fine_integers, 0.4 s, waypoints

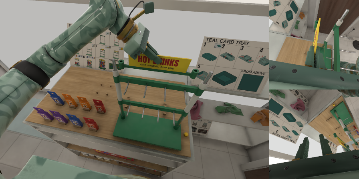R 444 -405 513, 28 31 -91, -84 53 -7, 30. L 470 10 359, 5 -76 -65, -100 -1 -6, 3. Base. Head 12 50. Camera 111 16 613, 63 13 -77, 21 -98 0
44377,-40481,51340,-13348,23782,1985,2982,46957,991,35944,17183,-17402,8426,331,0,0,0,2089,8710

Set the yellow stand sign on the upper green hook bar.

44308,-40480,51336,-13356,23807,1958,2982,41600,121,45494,17136,-17374,8362,0,22,-30,-1,2004,8688
